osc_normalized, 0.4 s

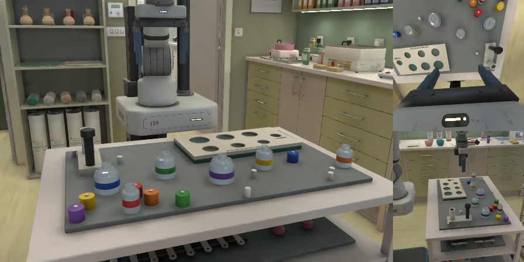R 496 -102 273, 0 0 -100, 0 -100 0, 96. Base. Camera 1320 -330 351, -89 35 -29, 36 93 1

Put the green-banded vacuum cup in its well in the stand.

[0.251, -0.061, -0.422, 0.001, 0.004, 0.025, 0.23, -0.002, 0.000, 0.000]
